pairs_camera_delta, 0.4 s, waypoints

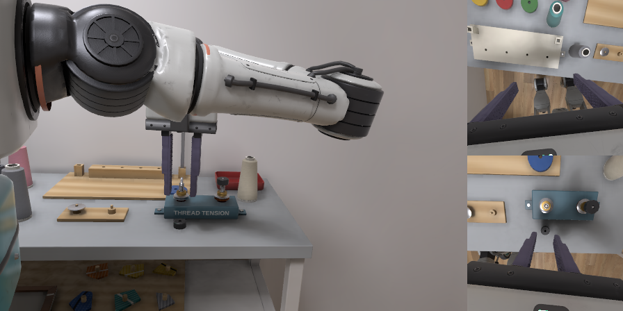R -105 66 684, -6 97 24, 100 6 1, 39. L -526 -60 558, -6 97 24, 92 -3 38, 128. Base. Camera 316, 6 -97 -24

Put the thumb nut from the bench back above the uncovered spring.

R: position x=-4 y=+65 z=+16 rotation rx=+0.3 ry=-8.5 rz=-2.2 | L: position x=+0 y=+0 z=+0 rotation rx=+0.0 ry=+0.0 rz=+0.1 | base forward=+0 left=+0 turn_left=+0.0
